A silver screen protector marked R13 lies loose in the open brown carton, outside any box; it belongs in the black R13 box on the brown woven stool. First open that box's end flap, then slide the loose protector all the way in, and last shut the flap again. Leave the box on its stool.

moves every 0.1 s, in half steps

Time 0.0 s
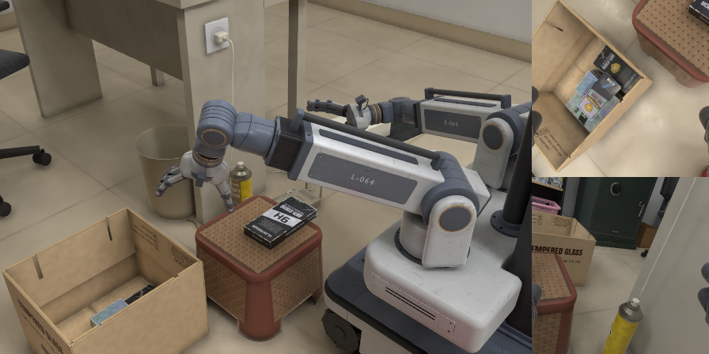C534 R539694610402507480478464591126t500425646i512574647m488574647e609682601 L464674494474590535595531490126t500575645i512426647m488426647e503627472

R500498500 L500498500
R507496507500502500500 L503502510497506500500
R518494523502506501500 L508510527494514501500
R535492544502512501500 L517522556488528499500
R553488564502518501500 L526534584483542500500
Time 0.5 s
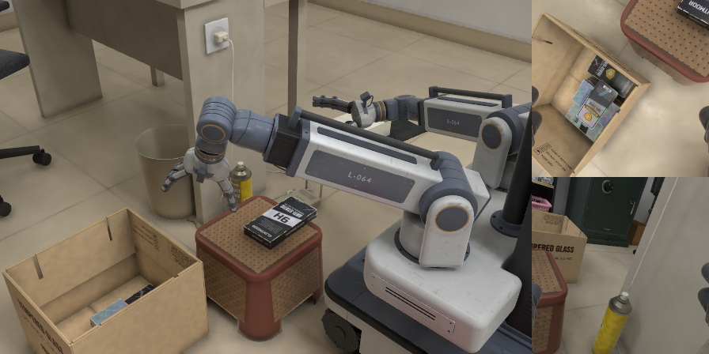C534 R544693616401507486484463592126t500425646i512574647m488574647e612682603 L466678502480592533592529475126t500575645i512426647m488426647e502628477

R570486578502522501500 L534540605480554501500
R578484584504526501500 L544544611477560501500
R583482583504526501500 L553546613477564501500
R587482578504526501500 L561546611477566501500
R591484572503526502500 L567544606477566501500
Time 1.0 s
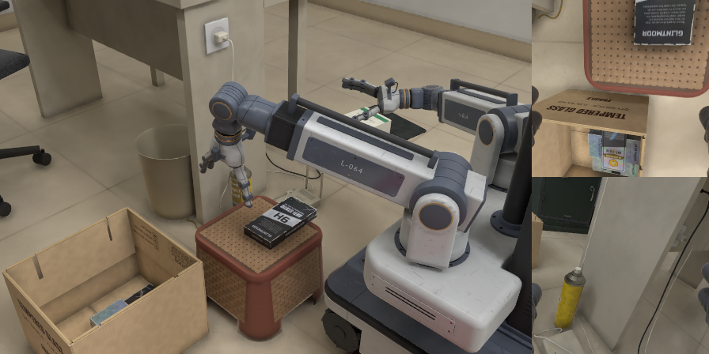C534 R565689638401506508505460592126t500425646i512574647m488574647e629679609 L480690531494598520563519424126t500575645i512426647m488426647e504635505

R595484567503526502500 L572544602476566503500
R597482563504526501500 L579544597478568504500
R600482560504526501500 L585542594478568504500
R600482553504526501500 L592540589478570504500
R599484547503526500500 L598540583476572503500
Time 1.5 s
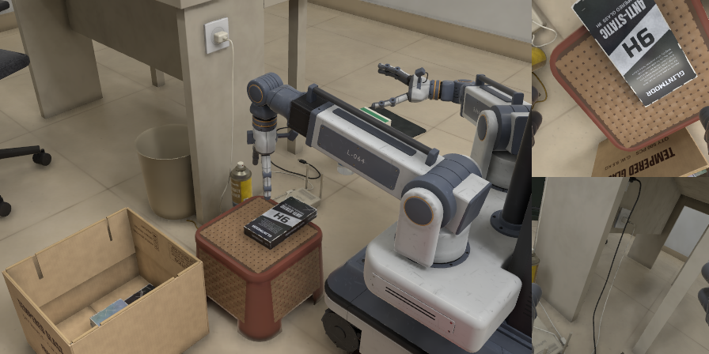C534 R592685654405505531526457586126t500425646i512574647m488574647e647677611 L502702555496600500505500400126t500575645i512426647m488426647e519643534

R582486536503520500500 L602540577476572503500
R559490524503514500500 L609538571478574504500
R532494513502508501500 L609536564477572506500
R514496505500504500500 L607534556477570506500
L591528542482558505500
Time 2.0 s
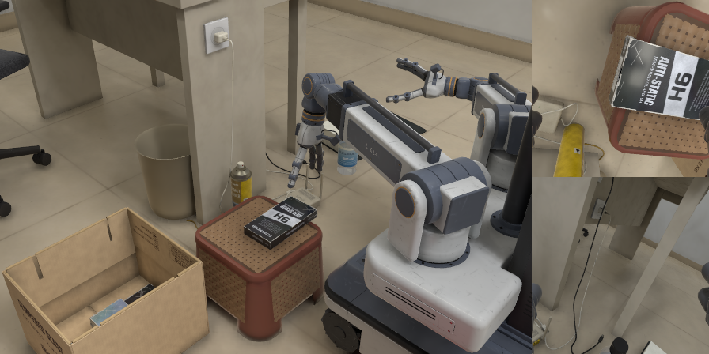C534 R603684659408505540534456583126t500425646i512574647m488574647e655676611 L530712572486597483444478420126t500575645i512426647m488426647e545652558

L566518527489542502500
L537508514493524500500
L514502505
L502498501500502500500
hold
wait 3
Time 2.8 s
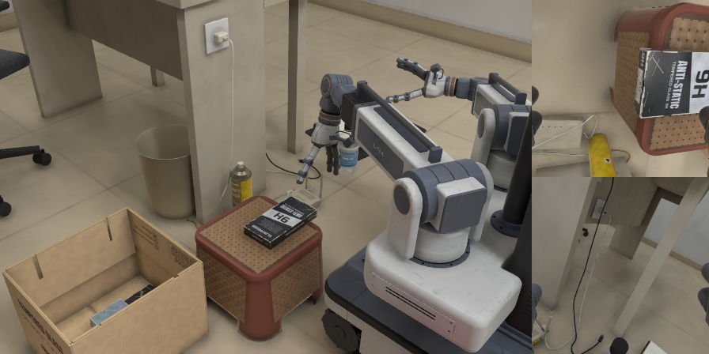C534 R603684659408505540534456583126t500425646i512574647m488574647e655676611 L536714575482597481433474431126t500575645i512426647m488426647e554655562

R500494497 L498496499
hold
hold
R500498500 L502500501
L507512505
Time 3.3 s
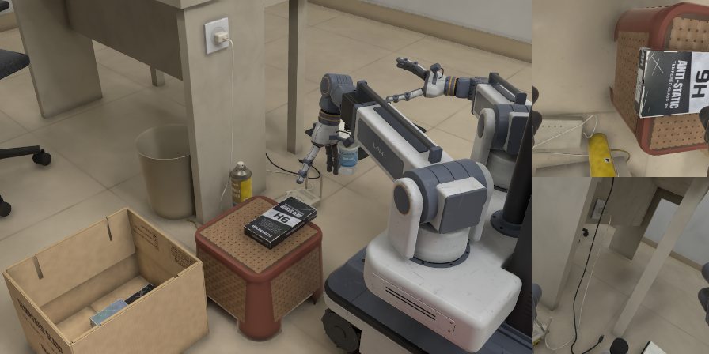C534 R603684659408505540534456583126t500425646i512574647m488574647e655675611 L536714575482597481433474430126t500575645i512426647m488426647e554655562

L511526512
L518544523
L524556529
L523560526
L521554522
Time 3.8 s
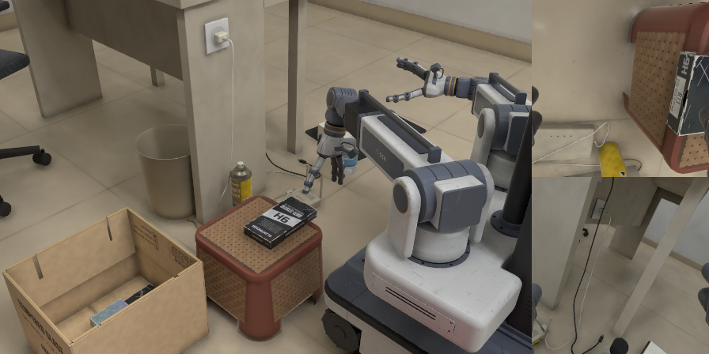C534 R603684659408505540534456583126t500425646i512574647m488574647e655675611 L541727581482596481433474431126t500575645i512426647m488426647e558665568

L512542514
L504532505
L497520498
L495510494
L495504494
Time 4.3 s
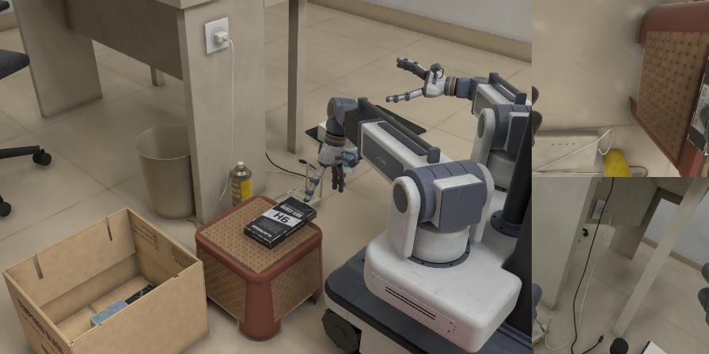C534 R603684659408505540534456583126t500425646i512574647m488574647e655675611 L542734581482597481433474431126t500575645i512426647m488426647e558671569

L495500494
hold
hold
hold
L500500497
L500502497
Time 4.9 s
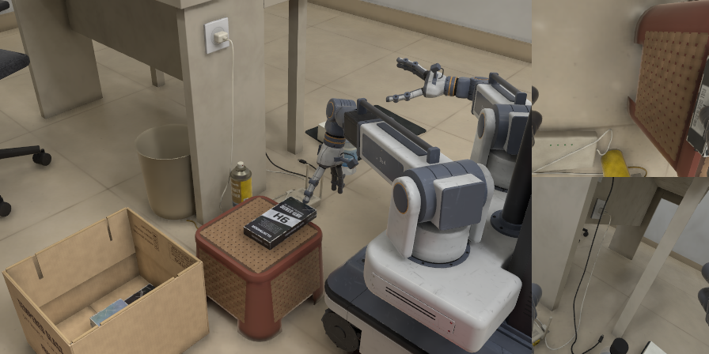C534 R603684659408505540534456583126t500425646i512574647m488574647e655675611 L541734581482597481433474431126t500575646i512426647m488426647e558671568

L498504496500498500500
L497506498
L497506498
L498504496
L501502498
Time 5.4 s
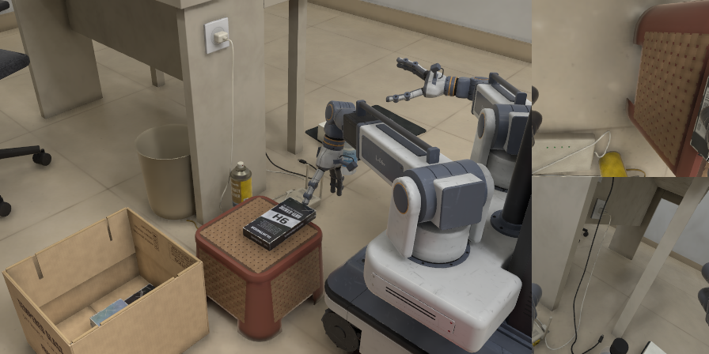C534 R603684659408505540534456583126t500425646i512574647m488574647e655675611 L541736580482596481434474430126t500576645i512426647m488426647e557673568

L502502501
L505502506
L507500507t500498501
L507500507t500497501
L505500506
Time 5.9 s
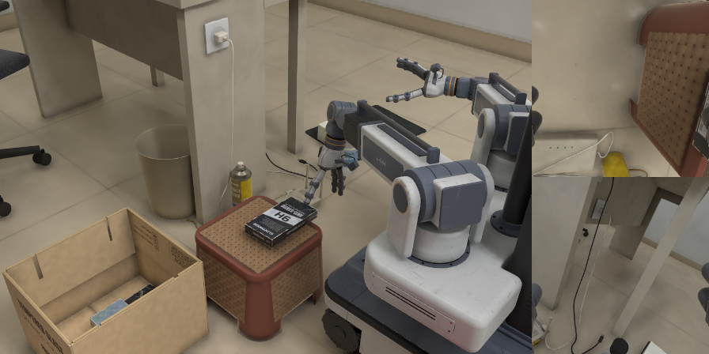C534 R603684659408505540534456583126t500425646i512574647m488574647e655675611 L542736581482596481434474430126t500576645i512426647m488426647e558673569

L505500503
Lt500497501
hold
hold
hold
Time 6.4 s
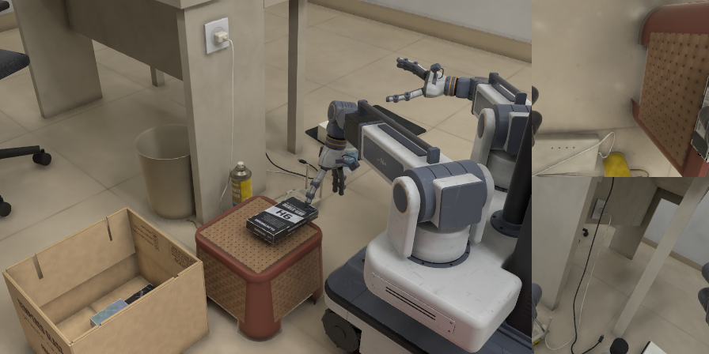C534 R603684659408505540534456583126t500425646i512574647m488574647e655675611 L542737582482596481434474430126t500575645i512426647m488426647e559673569

L500496500
L498494499
L495490497501498498500t500499501
L493490495
L491492491500498500500
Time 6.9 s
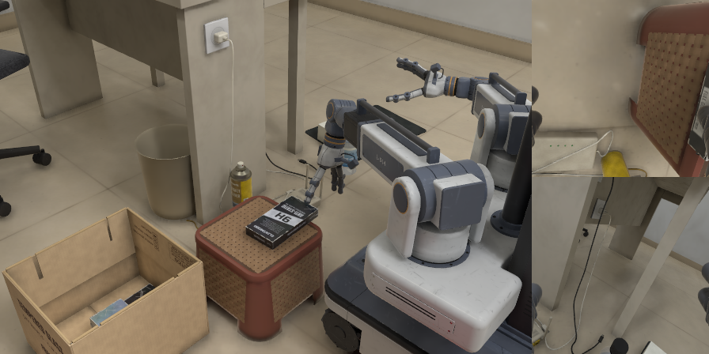C534 R603684659408505540534456583126t500425646i512574647m488574647e655675611 L542735581483597481434474429126t500574646i512426647m488426647e558672569

L488494486500498500500
L485496482t500501500
L487498484t500502499
L489498488
L491498491
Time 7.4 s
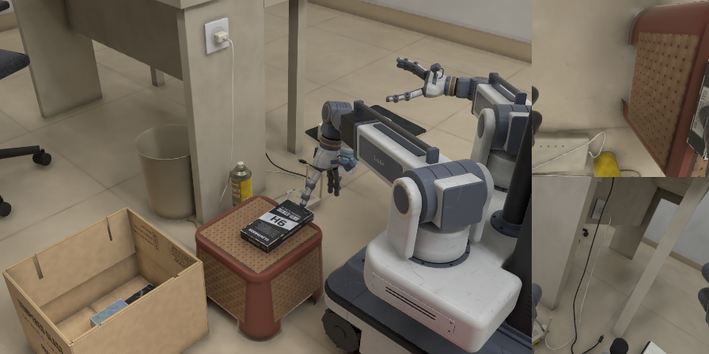C534 R603684659408505540534456583126t500425646i512574647m488574647e655675611 L539735578483597481435474429126t500575646i512426647m488426647e555672566

hold
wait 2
L500500497
L498502496
L497504498
L497504498
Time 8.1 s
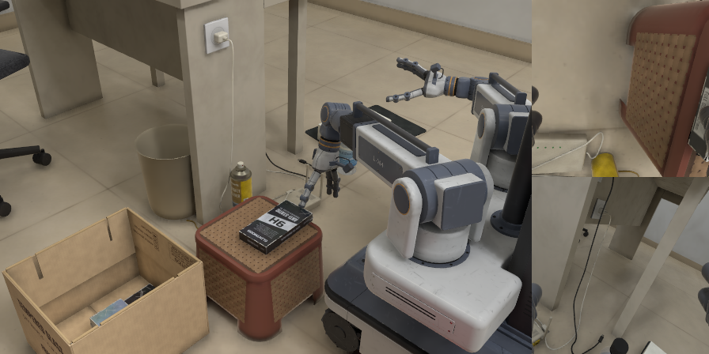C534 R603684659408505540534456583126t500425646i512574647m488574647e655675611 L538735577483597481435474429126t500575646i512426647m488426647e555672565

L498504496
hold
L500502500
Lt500498501
L504500505t500497501
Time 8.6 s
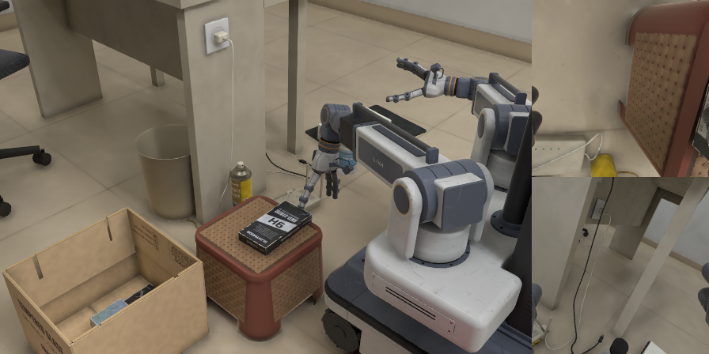C534 R603684659408505540534456583126t500425646i512574647m488574647e655675611 L537736577482596480435474429126t500577645i512426647m488426647e555673565

L507500507
L509502509t500496501
L509502509t500495502
L507502507
L505500506503502500500t500493503
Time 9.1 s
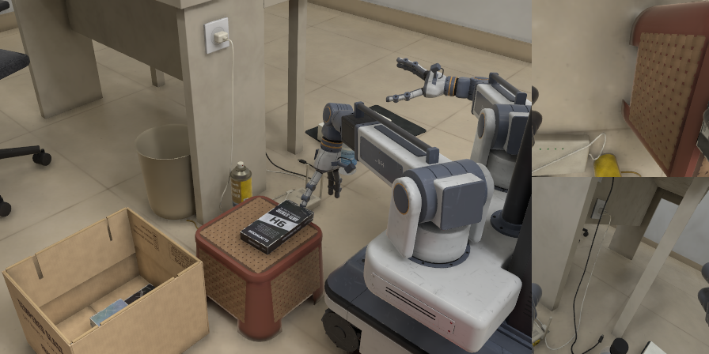C534 R603684659408505540534456583126t500425646i512574647m488574647e655675611 L539737578482596480435473429126t500578644i512426647m488426647e556673567

Lt500493503
Lt500493503
L502500501501500498500
hold
Lt500495502
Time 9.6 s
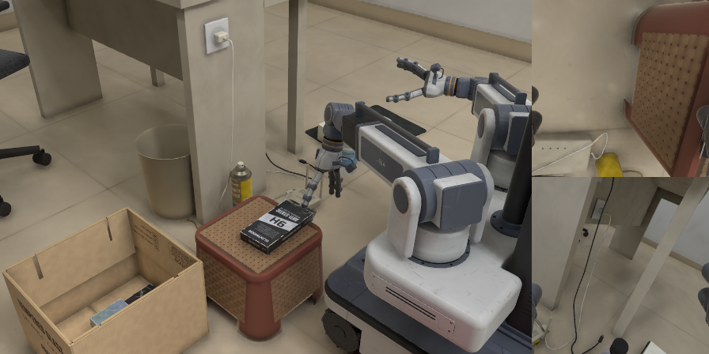C534 R603684659408505540534456583126t500425646i512574647m488574647e655675611 L540737579482596480435473429126t500572647i512426647m488426647e557673567

hold
L498498499t500499500
Lt500501499
Lt500503499
Lt500504499
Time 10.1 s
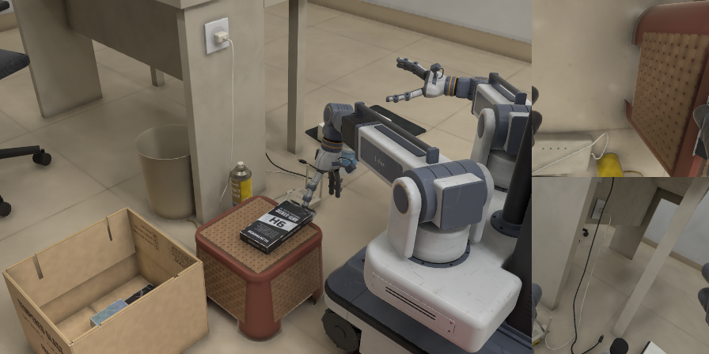C534 R603684659408505540534456583126t500425646i512574647m488574647e655675611 L540737579482597481434474429126t500572647i512426647m488426647e556673567

L500498503t500504499
L502498504500498500500
L504500505
L504500505500498500500
hold
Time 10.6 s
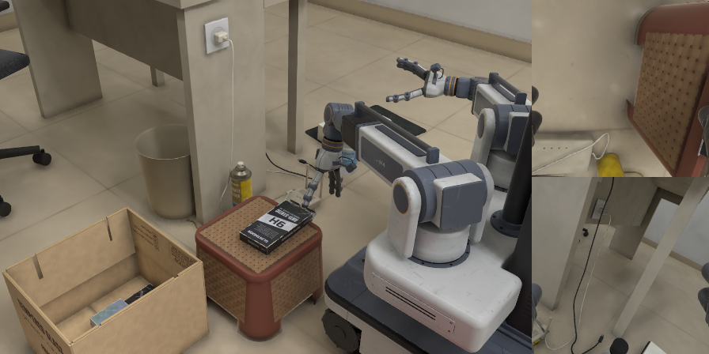C534 R603684659408505540534456583126t500425646i512574647m488574647e655675611 L540737580482597481435474429126t500575646i512426647m488426647e557674568

hold
hold
L498494499
L495490497
L491492491
L490498490
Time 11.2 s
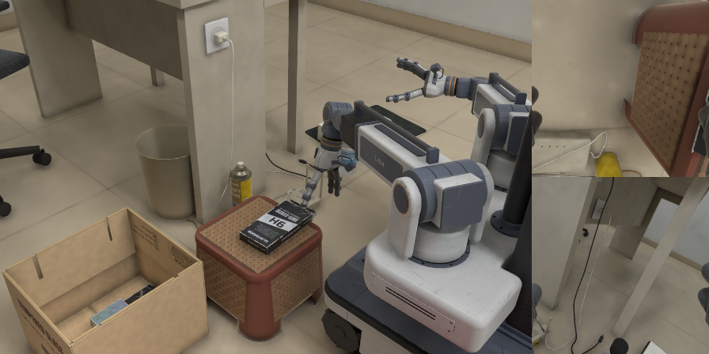C534 R603684659408505540534456583126t500425646i512574647m488574647e655675611 L539736579483597481435474428126t500575646i512426647m488426647e556673567

L493504493
L498508496
L498510499
L498508499
L498504499
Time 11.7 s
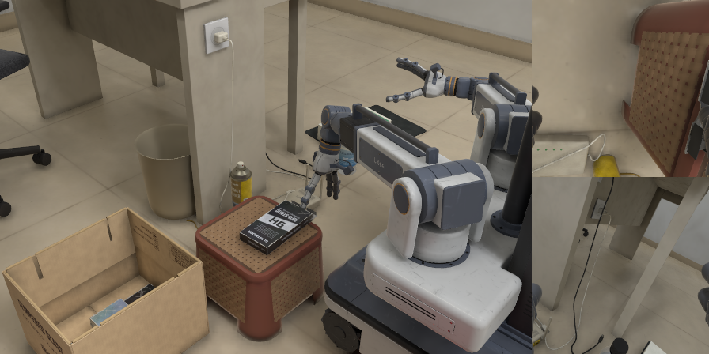C534 R603684659408505540534456583126t500425646i512574647m488574647e655675611 L538738578483597481435474428126t500575646i512426647m488426647e555675567

hold
hold
hold
L500490500t500492500i500509500m500509500
L500478500t500488500i500512500m500512500
L500460500i500511500m500511500
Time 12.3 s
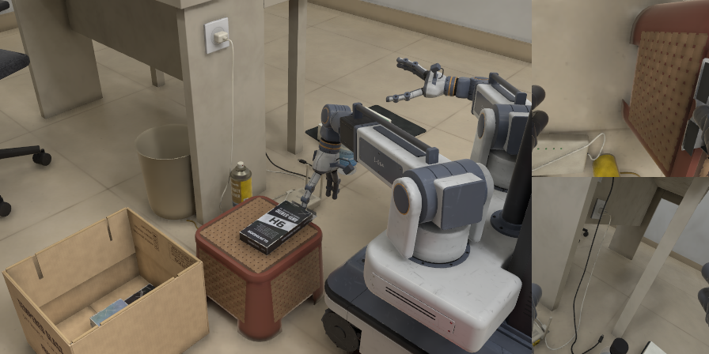C534 R603684659408505540534456583126t500425646i512574647m488574647e655675611 L538737578483597480435474428117t500568646i512434647m488434647e555673567

L500440500t500491499i500510499m500510499
L501420498t500494500i500504500m500504500
L497410498501498498500t500495500i500504500m500504500
L478416497503492500500t500497501i500506501m500506501
L455432495503484500500t500502499i500502500m500502500
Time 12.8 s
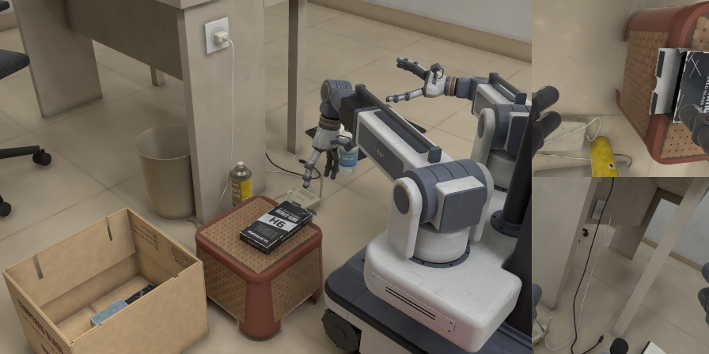C534 R603684659408505540534456583126t500425646i512574647m488574647e655675611 L536718578483597482437475427097t500558646i512443647m488443647e553658565

L421458491506472499500t500499500i500503500m500503500
L390482486507460497500t500487500i500510500m500510500
L372496476508454499500t500499500i500498500m500498500
L368502469508454499500
L368504459510456500500
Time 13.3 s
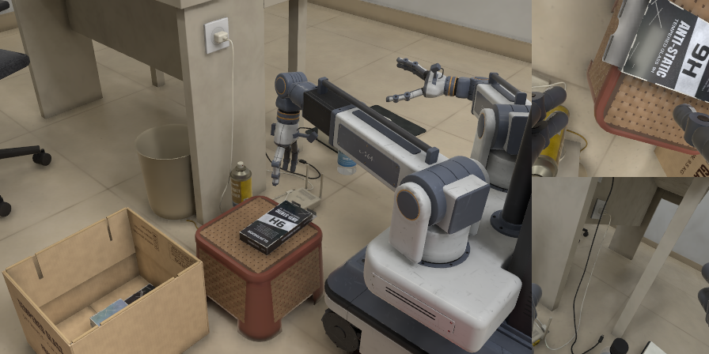C534 R603684659408505540534456583126t500425646i512574647m488574647e655675611 L509713573492598483465481408091t500555646i512446647m488446647e527653562

L370504452510456500500
L375504444509456501500
L378502437509456501500
L383502430509458501500
L385502424509460501500
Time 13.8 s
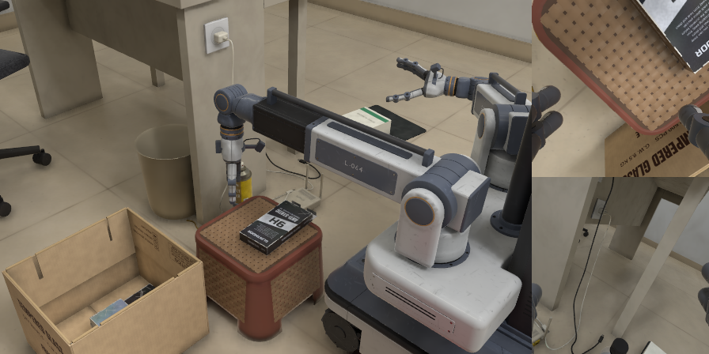C534 R603684659408505540534456583126t500425646i512574647m488574647e655675611 L476714559498599490504490401097t500557646i512444647m488444647e496654548

L391502419506460502500
L394502411506460502500
L399500407508460503500
L405500402508460503500
L410500398508462503500
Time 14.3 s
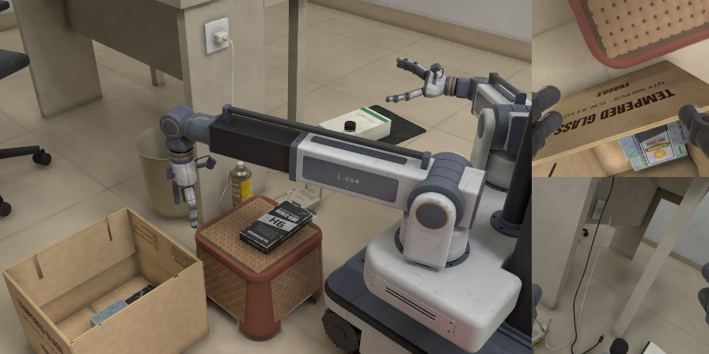C534 R603684659408505540534456583126t500425646i512574647m488574647e655675611 L449715536500600496540497408097t500557646i512444647m488444647e471654526

L414502393508462503500
L422502389506464502500
L429504389506466502500
L443518407505470503500
L459536430503478502500
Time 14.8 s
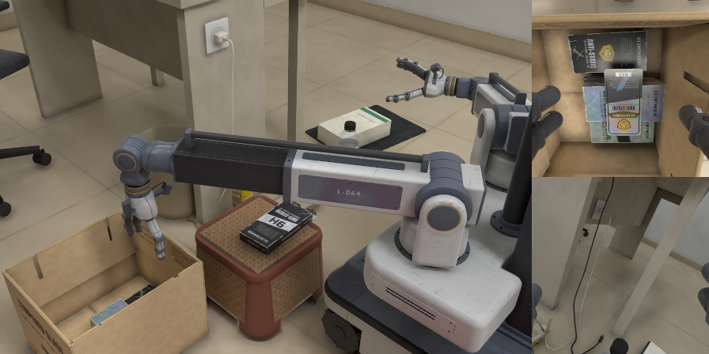C534 R603684659408505540534456583126t500425646i512574647m488574647e655675611 L429717508499600503566503425097t500557646i512444647m488443647e454656500

L477560459502488501500
L490578483
L500590497499498502500
L500592500
L502588501
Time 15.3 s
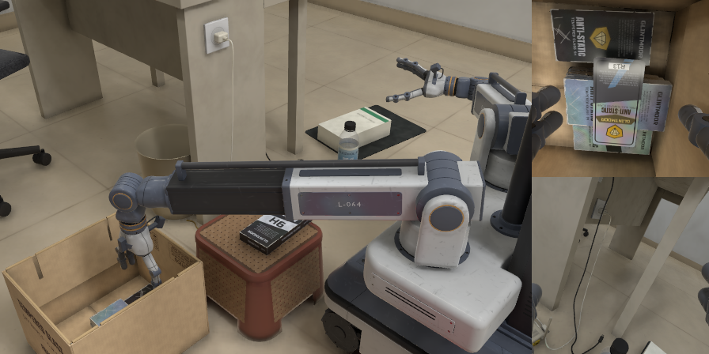C534 R602684659408505540534456583126t500425646i512574647m488574647e655675611 L426738503498600503571504429097t500558646i512444647m488443647e451674496

L502580501
L502560501
L500538500
L500518500
hold
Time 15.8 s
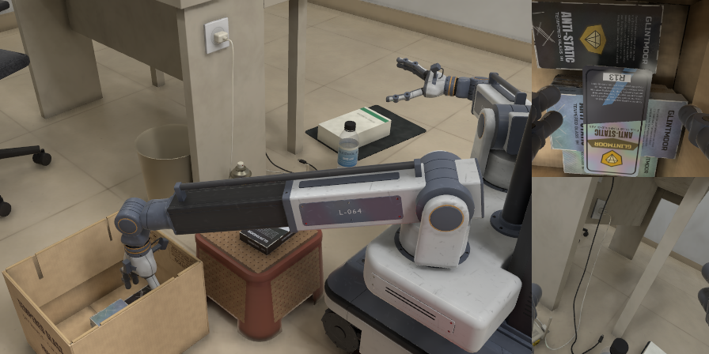C534 R603684659408505540534456583126t500425646i512574647m488574647e655675611 L426752503498600503571504429097t500558646i512444647m488443647e451686496

hold
hold
L500504503
L501512506
L501524508500502500500
L503532510
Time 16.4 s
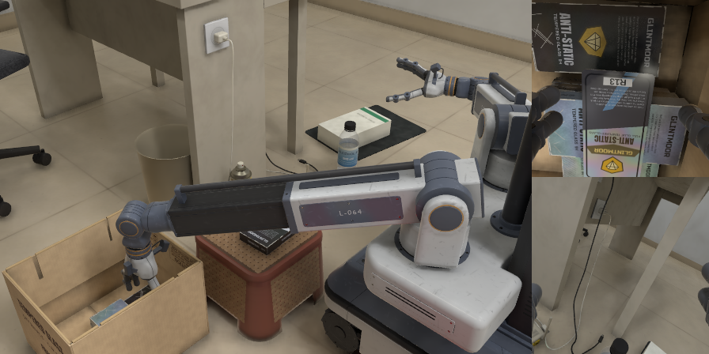C534 R603684659408505540534456583126t500425646i512574647m488574647e655675611 L426755504498600503570504429097t500558646i512444647m488443647e451688497

L501540508
L501546506
L500546503
L502540501
L500532500
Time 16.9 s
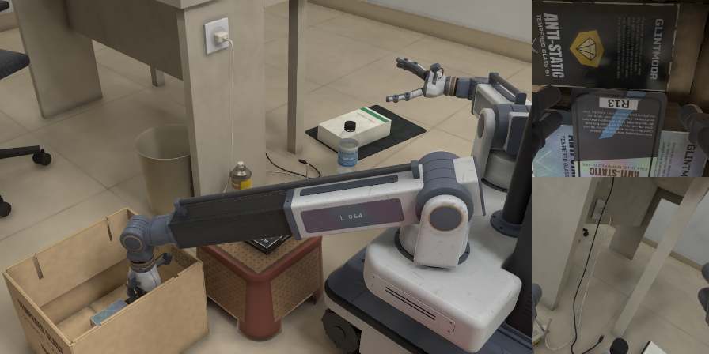C534 R603684659408505540534456583126t500425646i512574647m488574647e655675611 L426766505498600503570504429097t500558646i512444647m488443647e451699498

L500524500
L500516500
L500510500
hold
hold
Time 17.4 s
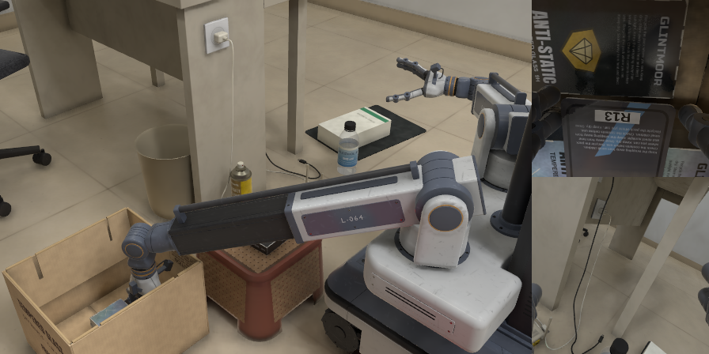C534 R603684659408505540534456583126t500425646i512574647m488574647e655675611 L426772505498600503570504429097t500558646i512444647m488443647e451702498

hold
Lt500491500i500507500m500507500
Lt500488500i500511500m500511500
Li500511500m500511500
Lt500494500i500511500m500511500
Lt500496500i500510500m500510500
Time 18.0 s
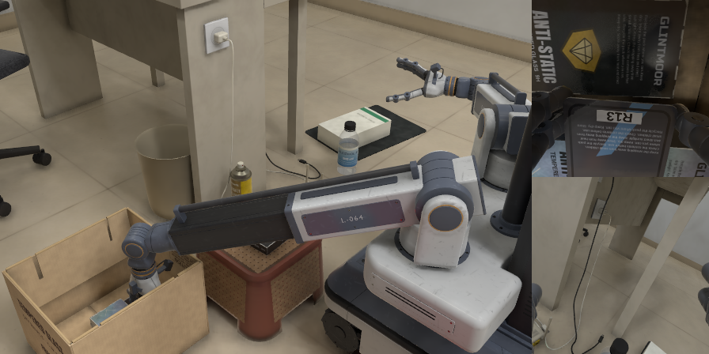C534 R603684659408505540534456583126t500425646i512574647m488574647e655675611 L426772505498600503570504429075t500547646i512455647m488454647e451702498

Lt500508500i500504500m500499500
Lt500502500i500502500m500502500
Lt500496499i500505499m500505499
Lt500492499m500508499
Lt500493499i500506499
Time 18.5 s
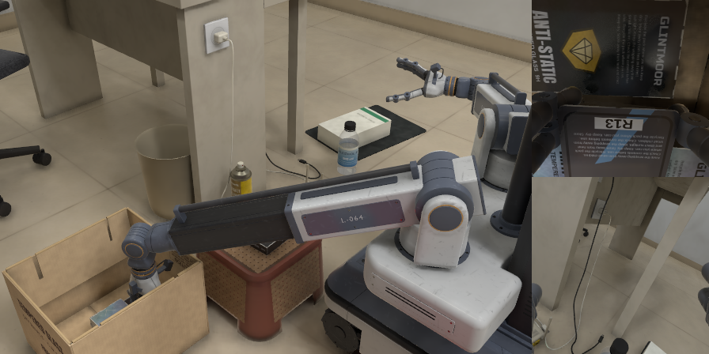C534 R603684659408505540534456583126t500425646i512574647m488574647e655675611 L426772505498600503570504429067t500546645i512462646m488461646e451702498

Lt500493500i500506500m500506500
Lt500493500i500506500m500506500
Li500506500m500506500
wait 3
L500484500
L500466500
L500442500
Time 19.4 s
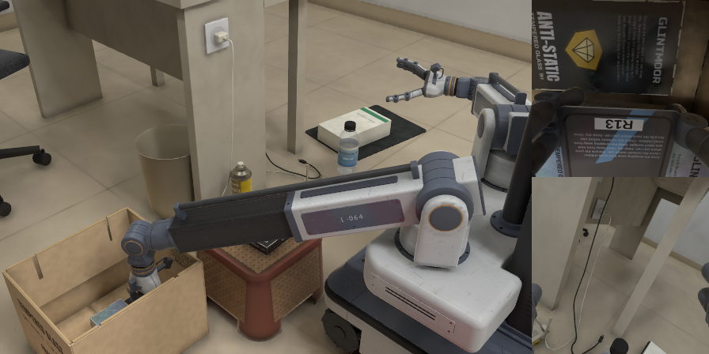C534 R603684659408505540534456583126t500425646i512574647m488574647e655675611 L426769505498600503570504429064t500544645i512464646m488463646e451700498

L503424500
L500408500
L500404500
L500402500
L502402501
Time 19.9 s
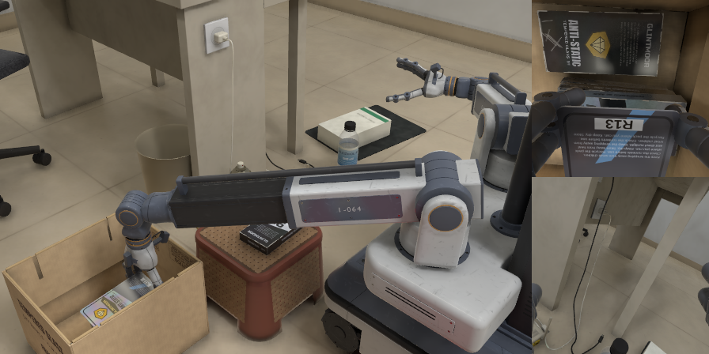C534 R603684659408505540534456583126t500425646i512574647m488574647e655675611 L427746505498600503570504429064t500544645i512464646m488463646e452680498

L500402500
L500404503
L503408507
L509418519
L522438545
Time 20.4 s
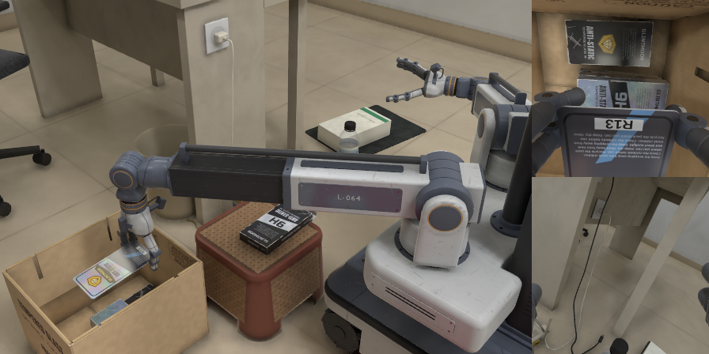C534 R603684659408505540534456583126t500425646i512574647m488574647e655675611 L427722507498600503570504429064t500544645i512464646m488463646e453660499

L535458571501500498500
L549476593503500500500
L557488606504498498500
L567494610504498498500
L571494608504498498500
